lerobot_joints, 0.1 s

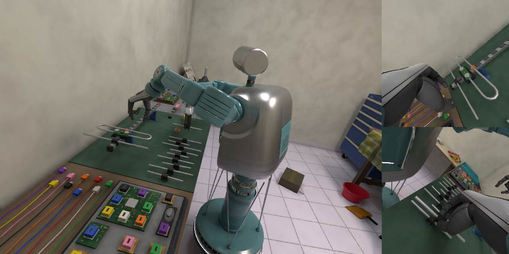R joints 97 4 -85 94 104 -63 -35, 371 129 885, 0 1 -100, -50 86 1, 12, tips 15 33 124, 24 61 125, 6 60 124. L joints 61 120 -34 131 86 -68 58, 385 472 1016, 0 0 -100, -86 -50 0, 21, tips 15 -22 124, 15 -72 125, 7 -43 74. Torso joints 192. Base. Camera -227 968 1376, 51 -74 -44, -78 -61 14
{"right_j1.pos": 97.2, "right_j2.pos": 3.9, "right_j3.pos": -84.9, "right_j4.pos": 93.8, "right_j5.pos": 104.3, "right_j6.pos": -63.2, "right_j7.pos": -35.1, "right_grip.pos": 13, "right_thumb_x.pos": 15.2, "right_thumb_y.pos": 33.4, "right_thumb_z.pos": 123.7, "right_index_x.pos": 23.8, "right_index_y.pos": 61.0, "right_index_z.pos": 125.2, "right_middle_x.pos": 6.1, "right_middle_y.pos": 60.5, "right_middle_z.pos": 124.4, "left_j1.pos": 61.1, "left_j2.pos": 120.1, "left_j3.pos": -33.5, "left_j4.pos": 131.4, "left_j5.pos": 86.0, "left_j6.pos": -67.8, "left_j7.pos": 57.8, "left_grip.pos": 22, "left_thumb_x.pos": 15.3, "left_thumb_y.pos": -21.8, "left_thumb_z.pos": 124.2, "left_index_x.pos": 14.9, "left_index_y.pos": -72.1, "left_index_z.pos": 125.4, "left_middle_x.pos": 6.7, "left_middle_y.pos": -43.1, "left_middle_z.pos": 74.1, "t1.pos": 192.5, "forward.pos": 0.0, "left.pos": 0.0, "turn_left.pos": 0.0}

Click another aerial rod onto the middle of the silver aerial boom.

{"right_j1.pos": 97.3, "right_j2.pos": 3.9, "right_j3.pos": -84.9, "right_j4.pos": 93.8, "right_j5.pos": 104.3, "right_j6.pos": -63.2, "right_j7.pos": -35.0, "right_grip.pos": 0, "right_thumb_x.pos": 18.0, "right_thumb_y.pos": 54.8, "right_thumb_z.pos": 115.2, "right_index_x.pos": 22.1, "right_index_y.pos": 50.3, "right_index_z.pos": 121.7, "right_middle_x.pos": 5.5, "right_middle_y.pos": 50.8, "right_middle_z.pos": 119.9, "left_j1.pos": 61.2, "left_j2.pos": 120.2, "left_j3.pos": -33.6, "left_j4.pos": 131.5, "left_j5.pos": 86.0, "left_j6.pos": -67.7, "left_j7.pos": 57.7, "left_grip.pos": 21, "left_thumb_x.pos": 15.5, "left_thumb_y.pos": -22.0, "left_thumb_z.pos": 124.2, "left_index_x.pos": 15.0, "left_index_y.pos": -72.2, "left_index_z.pos": 125.7, "left_middle_x.pos": 6.6, "left_middle_y.pos": -43.2, "left_middle_z.pos": 73.6, "t1.pos": 192.5, "forward.pos": 1.0, "left.pos": -9.2, "turn_left.pos": 4.5}
